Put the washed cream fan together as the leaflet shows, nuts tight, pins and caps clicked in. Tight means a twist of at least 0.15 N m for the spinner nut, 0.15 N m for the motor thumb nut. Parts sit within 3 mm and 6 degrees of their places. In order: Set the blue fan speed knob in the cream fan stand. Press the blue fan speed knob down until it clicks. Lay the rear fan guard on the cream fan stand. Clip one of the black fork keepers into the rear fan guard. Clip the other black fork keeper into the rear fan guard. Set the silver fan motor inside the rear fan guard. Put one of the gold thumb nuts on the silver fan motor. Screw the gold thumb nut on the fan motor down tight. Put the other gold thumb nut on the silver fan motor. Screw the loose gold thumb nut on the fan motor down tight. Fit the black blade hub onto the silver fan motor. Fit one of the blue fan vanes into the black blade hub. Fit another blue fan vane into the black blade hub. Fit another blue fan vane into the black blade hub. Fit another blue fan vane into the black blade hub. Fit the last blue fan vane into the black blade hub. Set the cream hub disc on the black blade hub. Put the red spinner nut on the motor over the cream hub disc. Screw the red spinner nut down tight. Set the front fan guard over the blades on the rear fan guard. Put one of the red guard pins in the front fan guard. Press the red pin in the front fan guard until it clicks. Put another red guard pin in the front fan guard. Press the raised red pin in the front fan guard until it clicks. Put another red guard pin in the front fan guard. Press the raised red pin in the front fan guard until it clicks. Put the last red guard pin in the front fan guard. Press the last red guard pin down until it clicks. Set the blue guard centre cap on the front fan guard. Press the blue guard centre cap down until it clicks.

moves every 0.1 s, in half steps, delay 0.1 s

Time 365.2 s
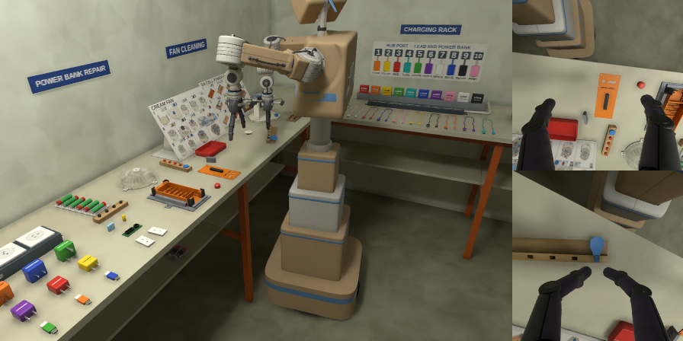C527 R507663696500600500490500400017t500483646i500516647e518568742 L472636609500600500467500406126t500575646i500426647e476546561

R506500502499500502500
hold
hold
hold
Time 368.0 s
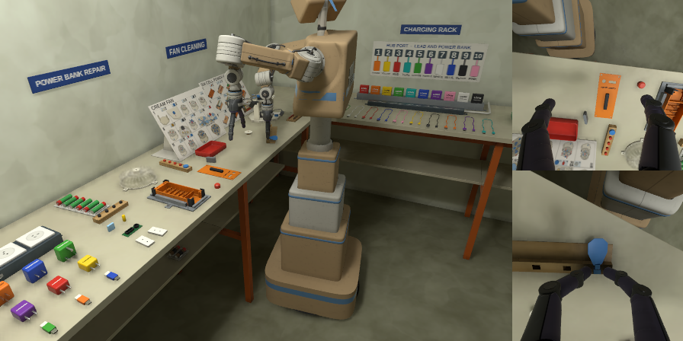C527 R507677696500600500490500400017t500483646i500516647e519578740 L472636610500600500467500406126t500575646i500426647e476545561

R502502501
R504498501i500501500
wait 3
Ri500501500
hold
R502498501t500505500i500495500
hold
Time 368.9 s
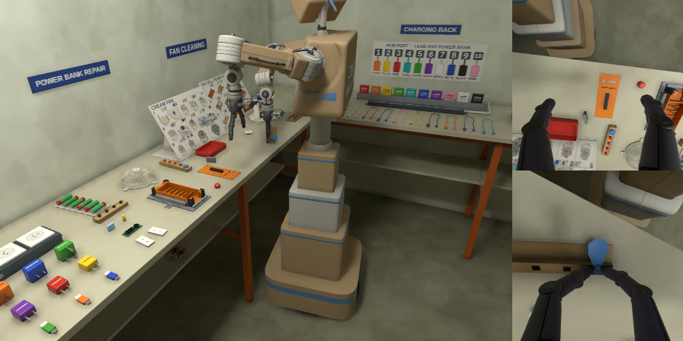C527 R507677696500600500490500400017t500483646i500517647e519579740 L472636610500600500467500406126t500575646i500426647e476545561

Rt500505500
Rt500505500i500494500
Rt500503499i500496498
Rt500506497i500491496
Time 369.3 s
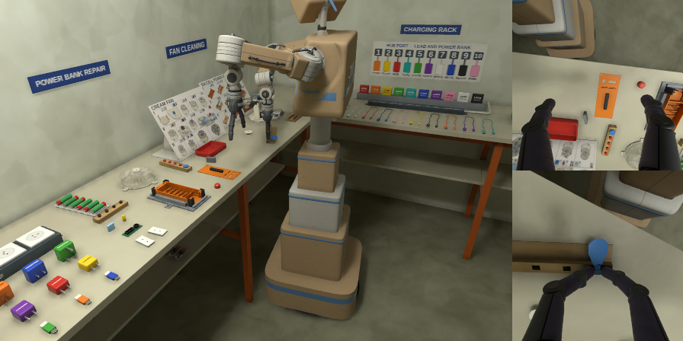C527 R507677696500600500490500400009t500487647i500513647e519579740 L472636610500600500467500406126t500575646i500426647e476545561

Rt500507496i500490495
R502498501i500489496
hold
Rt500507498
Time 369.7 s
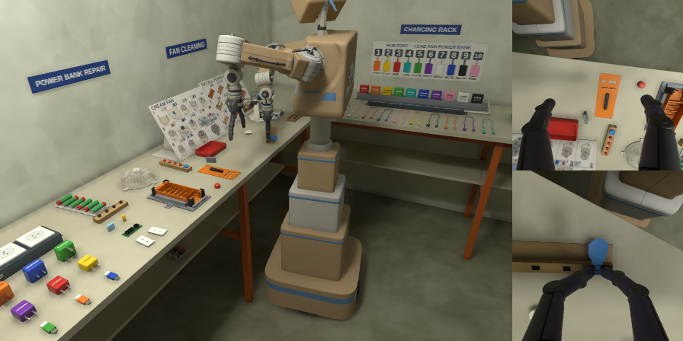C527 R507677696500600500490500400007t500488646i500512646e519579740 L472636610500600500467500406126t500575646i500426647e476545561

R504496501
R504492501
R502484501
R502476501
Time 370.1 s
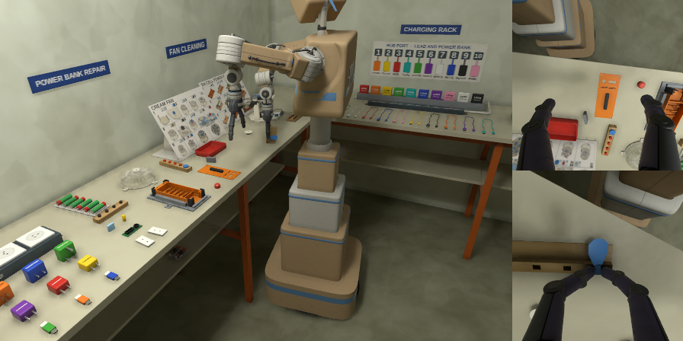C527 R507676696500600500490500400007t500488646i500512647e519578740 L472636610500600500467500406126t500575646i500426647e476545561

R504470501
R504468501
R502468501
R502480501
